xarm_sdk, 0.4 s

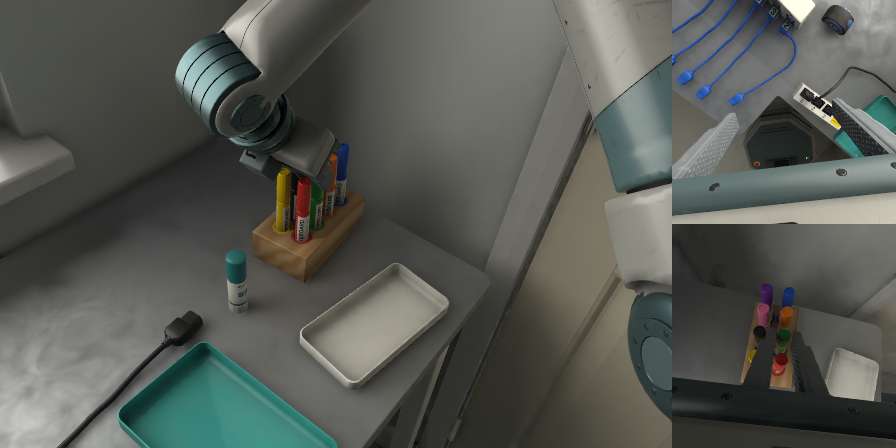R 284 -653 143, -44 -45 -78, -72 70 0, 21. L 626 -123 295, 0 0 -100, 0 -100 0, 128. Camera 422 -74 611, -21 -70 -68, -97 21 8
right.set_servo_cartesian([284.5, -653.0, 142.6, -179.9, -38.9, -134.2])
right.set_gripper_position(140)
left.set_servo_cartesian([626.3, -123.2, 294.9, -179.9, 0.1, 0.1])
left.set_gripper_position(850)

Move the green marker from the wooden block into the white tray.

right.set_servo_cartesian([284.5, -652.9, 141.5, -180.0, -38.8, -134.1])
right.set_gripper_position(1)
left.set_servo_cartesian([626.2, -123.2, 295.0, -179.9, 0.0, 0.1])
